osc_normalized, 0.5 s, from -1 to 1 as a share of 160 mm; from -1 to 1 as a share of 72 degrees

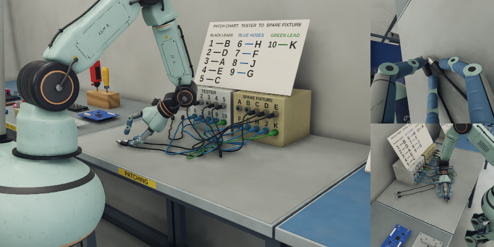R 313 132 26, -39 69 -62, 30 -54 -79, 31, tips 0 -23 146, 18 12 146, -22 14 148. Base. Camera -468 -923 415, 68 69 -26, 70 -71 -4

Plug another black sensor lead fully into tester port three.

[-0.001, -0.001, -0.067, 0.000, 0.000, 0.000, 0.62, 0.000, 0.000, 0.000, -0.003, -0.009, 0.001, 0.030, -0.023, -0.006, 0.000, 0.000, 0.000]
